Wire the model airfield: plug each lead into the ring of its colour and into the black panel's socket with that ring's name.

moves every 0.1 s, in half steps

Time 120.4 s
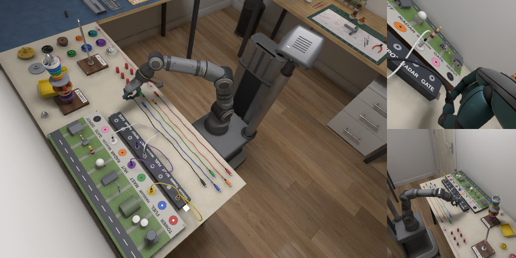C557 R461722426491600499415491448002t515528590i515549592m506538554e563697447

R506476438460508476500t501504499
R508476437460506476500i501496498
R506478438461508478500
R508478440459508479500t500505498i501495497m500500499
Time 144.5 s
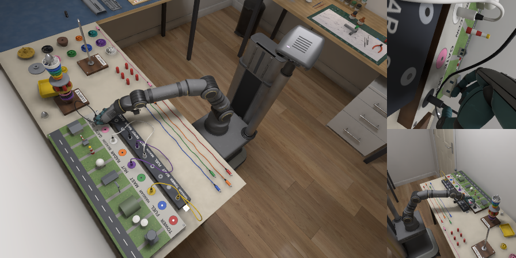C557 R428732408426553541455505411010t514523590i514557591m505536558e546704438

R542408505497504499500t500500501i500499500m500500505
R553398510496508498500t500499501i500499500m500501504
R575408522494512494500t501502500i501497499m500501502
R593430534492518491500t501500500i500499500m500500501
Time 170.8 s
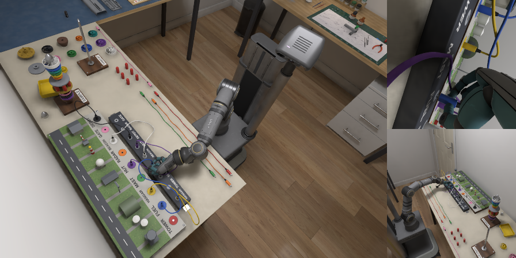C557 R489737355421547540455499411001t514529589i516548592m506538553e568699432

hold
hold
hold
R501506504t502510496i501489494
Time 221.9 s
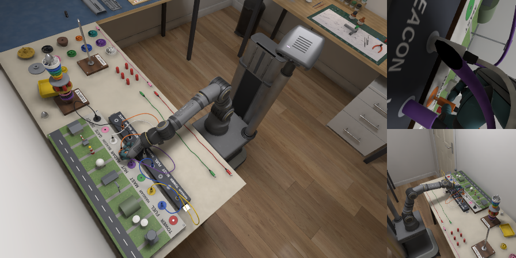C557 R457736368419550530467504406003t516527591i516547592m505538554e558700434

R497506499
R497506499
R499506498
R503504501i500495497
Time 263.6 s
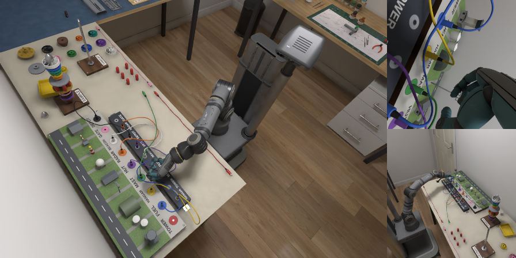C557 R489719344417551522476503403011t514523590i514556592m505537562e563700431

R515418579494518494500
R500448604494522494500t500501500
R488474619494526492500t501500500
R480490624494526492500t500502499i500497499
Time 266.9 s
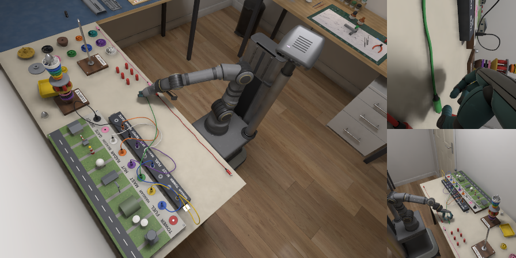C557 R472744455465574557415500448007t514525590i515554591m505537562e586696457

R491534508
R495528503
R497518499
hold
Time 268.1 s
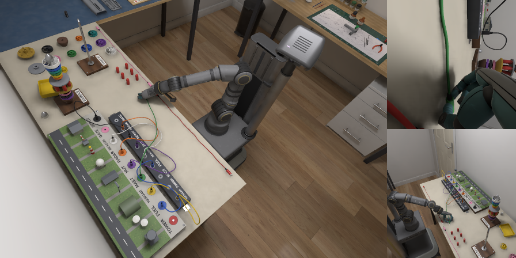C557 R471748456464574557415499447002t514529591i515551592m505537562e585695456

Rt501500499i501497499
Rt501503498i501495497m500500497
hold
Rt501504498i501495498
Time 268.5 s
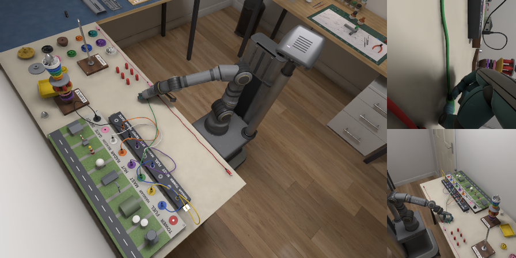C557 R471748456464574557415499447002t514529590i515550591m505537559e584695456

Rm500500497
hold
Rm500500497
hold
Rm500500498
hold
Rm500500498
R500502500t501504498
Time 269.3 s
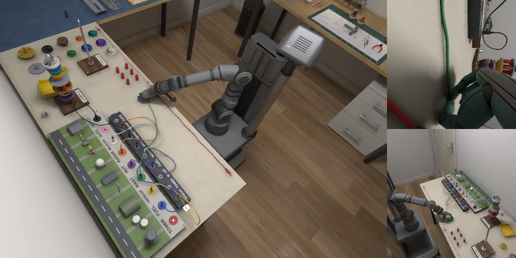C557 R471748456464574557415499447002t514529590i515550591m505537555e584695456

R500486500t501507497i501493497m500501498
R501464497496502498500i501492497
R503438486489504498500i501493497
R507420474481506496500t501504499i501496499
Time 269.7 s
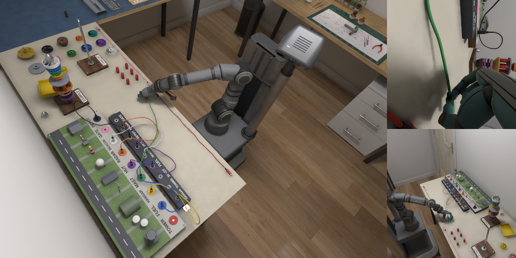C557 R471745456465575556415499448002t515529590i515549591m505538553e585695457

R510404462471510496500t500503499
R515392454464512493500m500500501
R518386447458514492500i500497498
R519390442456514491500
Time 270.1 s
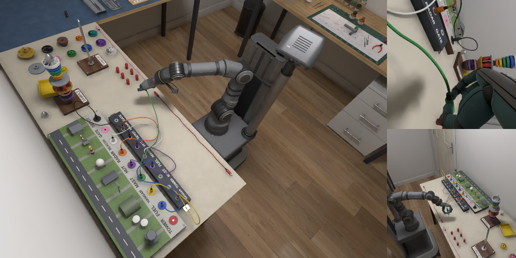C557 R474726448472587541411492455002t514529590i515549592m505538553e585696458

R522406429456514491500t501504498i501496498
R526426417457514493500t501505498i501495498
R532454401458514492500t501503499i501497499
R534474390458514492500
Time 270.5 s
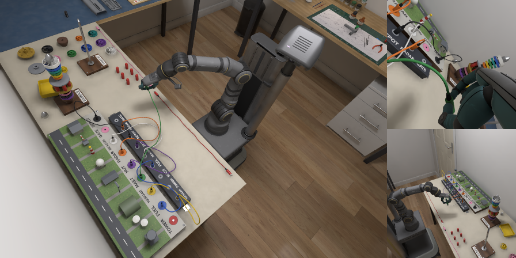C557 R479712433478596519407486466002t515529590i516549592m505538554e583695457

R538490381458514492500t501505498i501496498
R539498379459514494500i500495497m500500499
R539500379459514494500t501506497i501494497
R539500379459512494500t501507496i501493496
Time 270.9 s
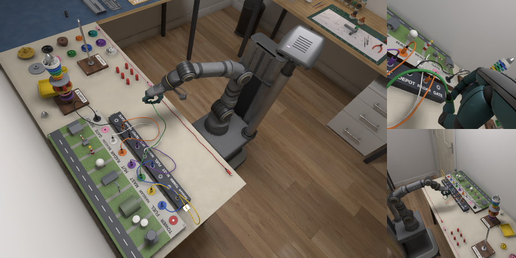C557 R486711411483598496404483478002t515529590i515549592m505538553e584695456

R539500379458512492500t501508496
R541502378458512492500
R541502378458514492500
R541502378459514494500
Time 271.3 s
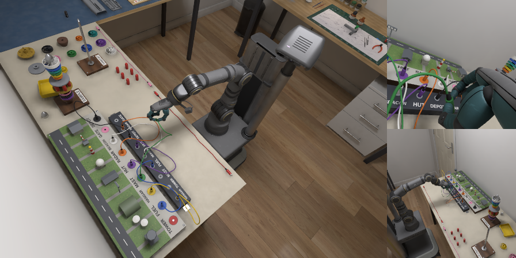C557 R493711389486595473402483490002t515529590i516549592m505538553e583695454

R539502379459514494500
R541502378459512494500
R539504379458512492500
R538508381458512492500
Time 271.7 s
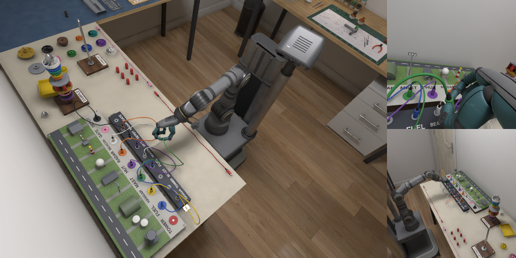C557 R500711367486587452401486502002t515529590i516549592m505538553e580695450

R528522392457514493500
R516538405457514493500
R499560426457514493500
R486574447458514492500t501506497i501494497
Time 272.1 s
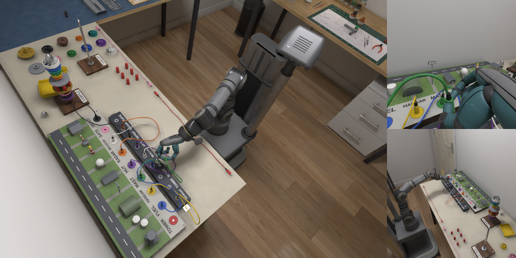C557 R504716348485573433401492514002t515529590i516549592m505538553e576695446

R479580466464512493500
R480576477471508493500t500503499i500497499
R484566487481506496500
R491552494m500500501
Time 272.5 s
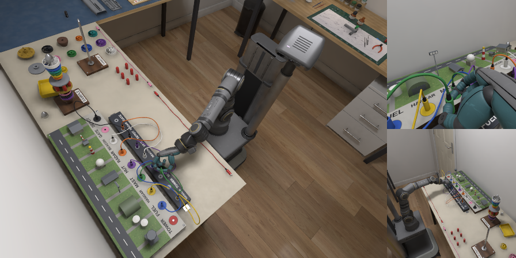C557 R500729343483560422402498520002t514529590i515549592m505538553e573695444

R496532498i501496498
R497514499499500498500
hold
hold
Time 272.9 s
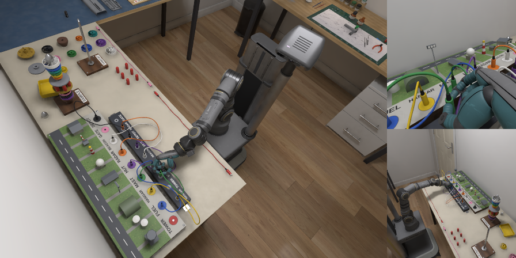C557 R500733342483558421402499521002t514529590i515549592m505538554e572695443

hold
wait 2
R498504501
R499508503503500501500
R499512503
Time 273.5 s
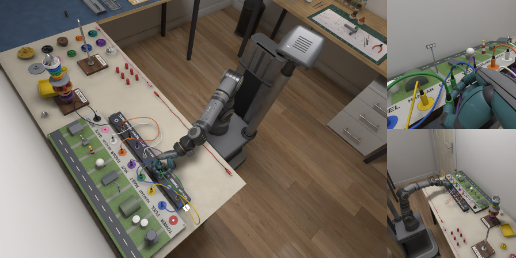C557 R500734343483559421402499521002t514529590i516549592m505538554e572695443

R498512501
R498512501502500499500
R498510501
R498508501
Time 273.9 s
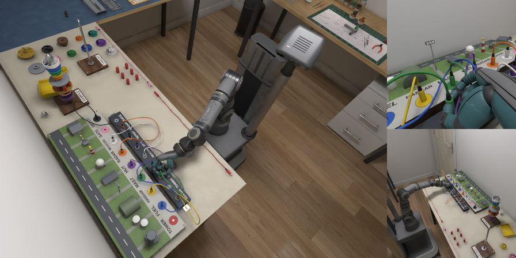C557 R500736343483560422402499521002t514529590i516549592m505538554e571695443

R497506499
R498506501
R498506501t501505498i501495498
R501506502i501494497
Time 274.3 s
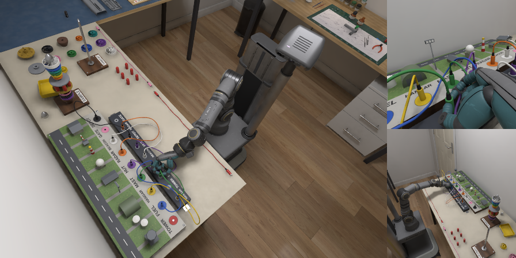C557 R500737343483560422402499521002t515529590i516549592m505538554e571695443

R503506501t501507497i501493497m500500499
R502506499
R501506497t500508496i501492496
R498506497t500509496
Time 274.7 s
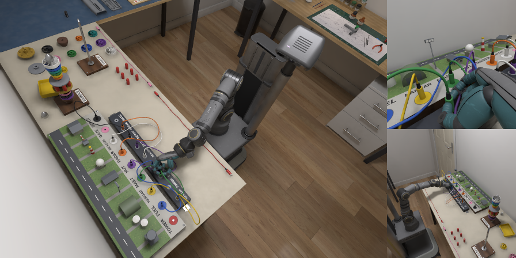C557 R500737343483560422402499521002t516529590i516549592m505538553e571695443

R496506498i501491495
hold
R497508499
hold
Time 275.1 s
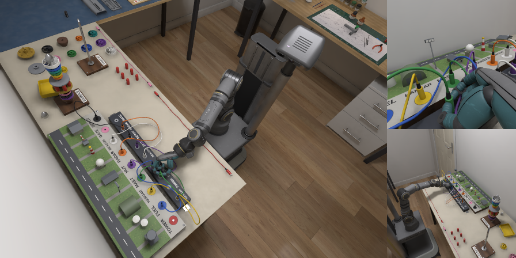C557 R500737343483560422402499521002t516529590i515549592m505538553e571696443

hold
hold
hold
hold
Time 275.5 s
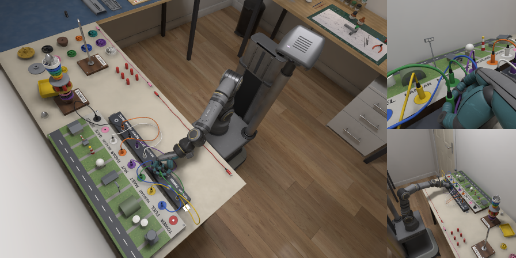C557 R500738343483560422402499521002t516529590i515549591m505538553e571696443

hold
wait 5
R500502500
R503502498
R504504499
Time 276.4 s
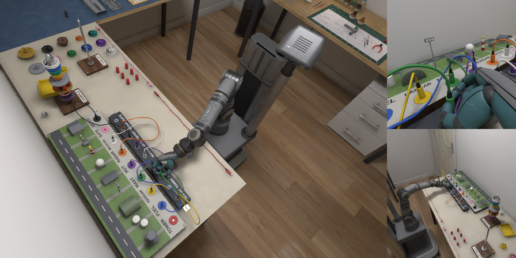C557 R500738343483560422402499521002t516529590i515549591m505538553e571696443

R501504502t500509496
R498504501
R494504499
R495502496
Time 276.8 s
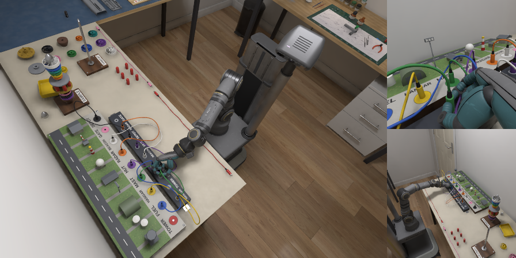C557 R500738343483560422402499521002t516529590i515549591m505538553e571696443

R497502495
R501502497
R502504499
hold
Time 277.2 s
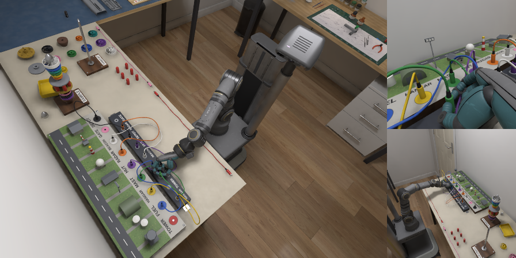C557 R500738343483560422402499521002t516529590i515549591m505538553e571696443

hold
R500504500
hold
hold
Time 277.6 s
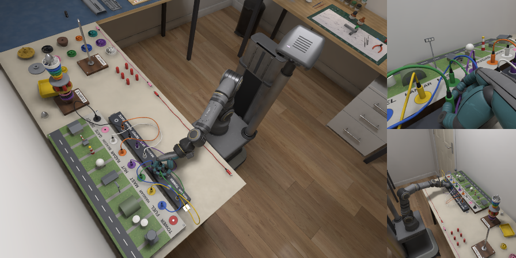C557 R500738343483560422402499521002t516529590i515549591m505538553e571696443

hold
R499498498
R499496498
R500492500
R500488500t500507497i502492496
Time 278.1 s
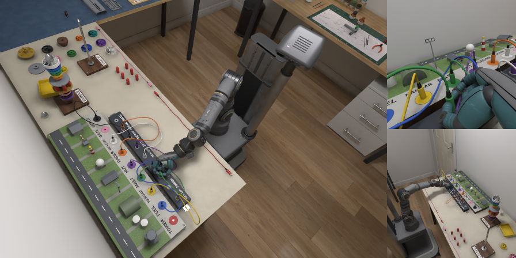C557 R500737343483560422402499521002t516529590i515549592m505538553e571696443

R500486500t500504498i501495498
R500486500i501496498
Rm500500501
Rt500504499
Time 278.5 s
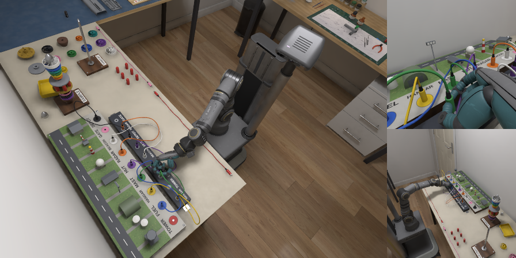C557 R500735343483560422402499521002t515529590i516549592m505538553e572695443

hold
hold
R496502501497500507500
R496506501495500511500
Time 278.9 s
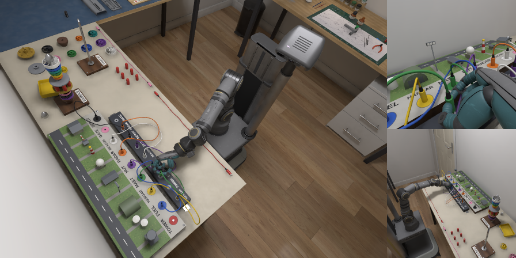C557 R500735343482560422402498521002t515529590i516549592m505538554e572695443

R496508501495500511500
R497508499496500508500
R497508499
R498510501
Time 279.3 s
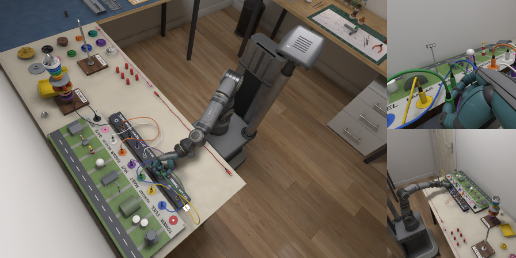C557 R500736343479556420402493521002t515529590i516549592m505538554e572695443

R498508501
R497506499
R497506499t500505498i501495498
R498508501t500506497i501494497
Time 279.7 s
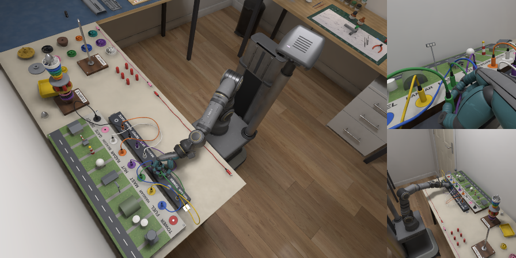C557 R500737343479556420402493521002t515529590i516549592m505538554e571695443

R499508503i501493497m500500499
R501508502t500507497i501492496
R502508499t500508497
R499510496i501491496
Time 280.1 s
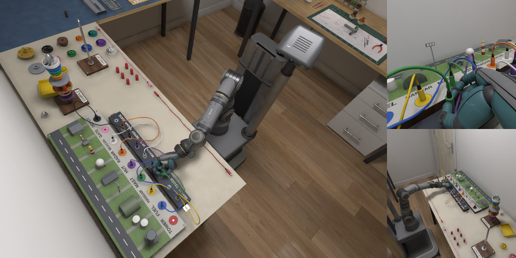C557 R500737343479556420402493521002t516529590i516549592m505538553e572695443

R498510497
R494510499t500508496
hold
hold
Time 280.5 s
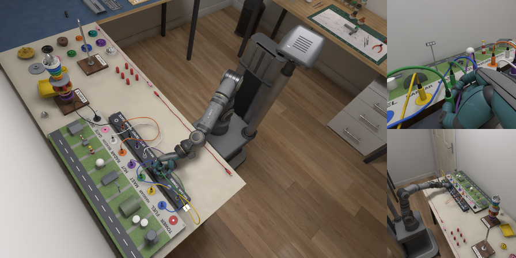C557 R500738343479556420402493521001t516529590i517549592m505538553e571695443

hold
hold
R497506499t499509496i500491495
R499506498
R500504500
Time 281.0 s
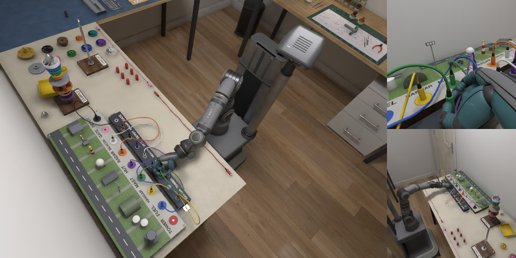C557 R500738343479556420402493521001t516529590i515549591m505538553e571696443

hold
R497504502
R493504500
hold
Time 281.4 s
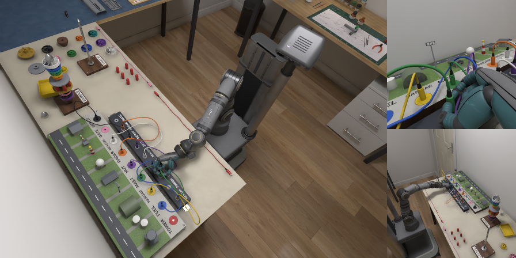C557 R500738343479556420402493521001t516529590i515549592m505538553e571695443

R496504498
R499504498
hold
hold
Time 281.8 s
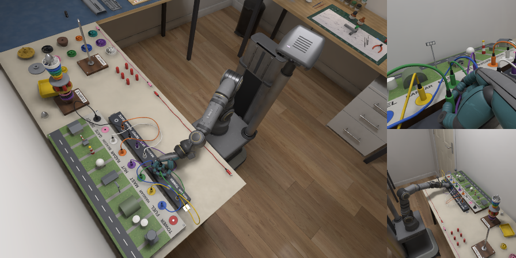C557 R500738342479556420402493521001t516529590i515549591m505538553e571696443

hold
R500504500
R502504499
R503504501
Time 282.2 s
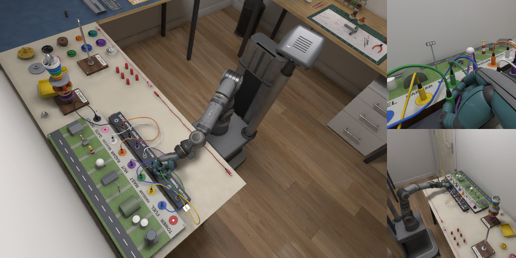C557 R500738342479556420402493521001t516529590i515549591m505538553e571696443

R504504499
R503506501
R501506502
hold
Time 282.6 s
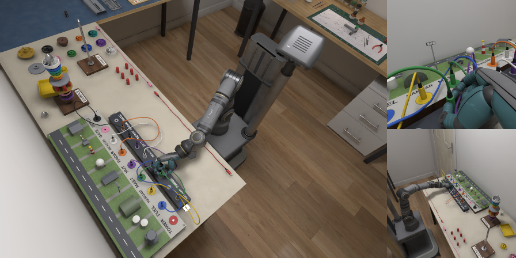C557 R501738343479556420402493521001t515529590i515549592m505538553e572695443

R498506501
R497508499
hold
hold
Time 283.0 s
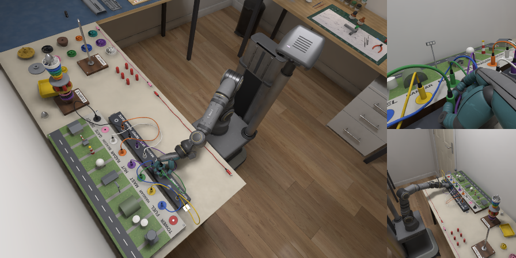C557 R501738343479556420402493521001t515529589i515549592m505538553e572695443

R497506499
hold
hold
hold
R494504499
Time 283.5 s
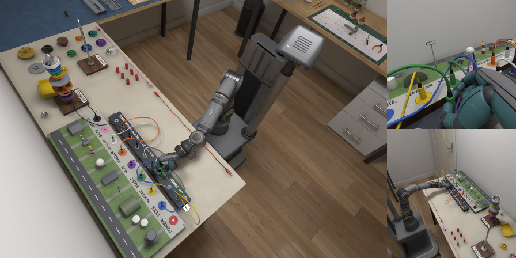C557 R500738343479556420402493521001t515529589i515549592m505538553e572695443

R493502497t500508497i502492496
R493500497t500507497
R494498499
Rt500504498i500496497m500499502
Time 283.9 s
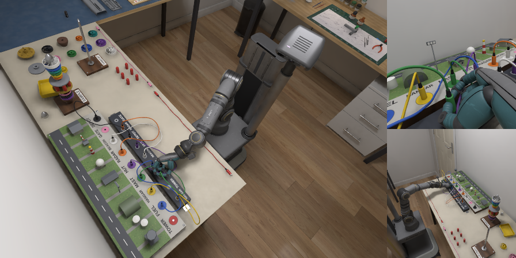C557 R500738342479556420402493521001t516529590i516548592m505538553e571696443

Rt499498500i499502499m500500505
Rt499494501i499507500m500498507
Ri499507500m500499507
R498496504t499495501i499506500m500500506
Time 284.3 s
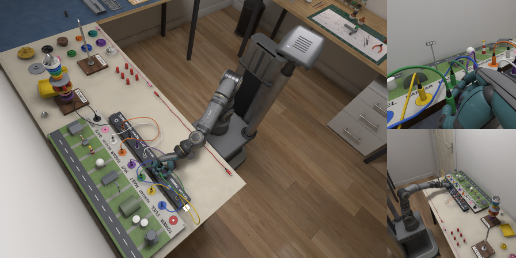C557 R500738342479556420402493521006t515526590i515553591m505536558e571696442

R500492507t500502500i500497500
Rt500505500m500501501
hold
Ri500495500
